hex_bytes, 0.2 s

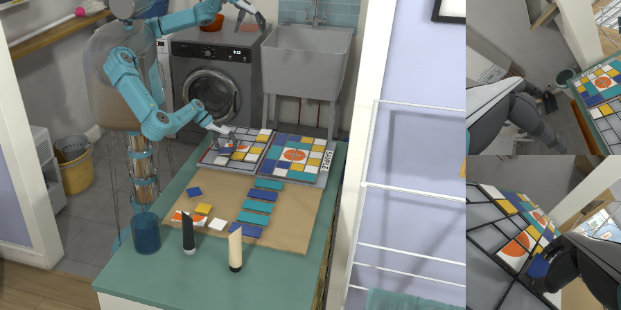R -40 1025 1729, 16 98 -10, 94 -18 -29, 48, tips 14 15 124, 21 78 125, 4 78 125. L 66 587 2004, 0 100 0, -100 0 4, 96, tips 15 12 123, 21 -106 124, 4 -106 125. Base. Camera 1084, -1 52 85, 100 1 0

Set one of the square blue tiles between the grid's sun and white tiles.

8047F682B800800800A5D800800800800800800800800800800800800800800800000800800800800800800800800800800800800
